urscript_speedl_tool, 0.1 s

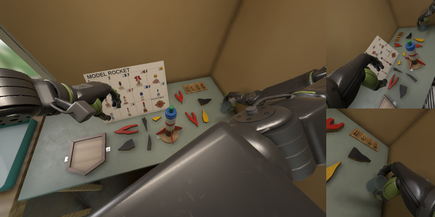R 401 615 433, 0 100 1, -7 -1 100, 47, tips 15 13 125, 24 74 126, 7 76 125, -10 40 67, -21 39 60. L -163 321 207, 7 100 2, -30 4 -95, 33, tips 15 -23 125, 24 -70 125, 6 -71 125, -10 -40 66, -22 -39 59. Base. Camera 674, 0 83 55, 100 0 0

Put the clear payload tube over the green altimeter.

speedl(in_tool([0.000, 0.000, 0.000, 0.00, 0.00, 0.00]), a=5) # right
rq_move(179) # right
set_thumb([0.009, 0.139, -0.030]) # right
set_index([0.001, -0.052, -0.009]) # right
set_middle([-0.008, -0.064, -0.021]) # right
set_ring([0.000, 0.000, -0.020]) # right
set_little([-0.002, 0.010, -0.020]) # right
speedl(in_tool([0.000, 0.000, 0.000, 0.00, 0.00, 0.00]), a=5) # left
rq_move(167) # left
set_thumb([0.000, 0.000, 0.000]) # left
set_index([0.000, 0.000, 0.000]) # left
set_middle([0.000, 0.000, 0.000]) # left
set_ring([0.000, 0.000, 0.000]) # left
set_little([0.000, 0.000, 0.000]) # left
set_base([0.000, 0.000, 0.00])
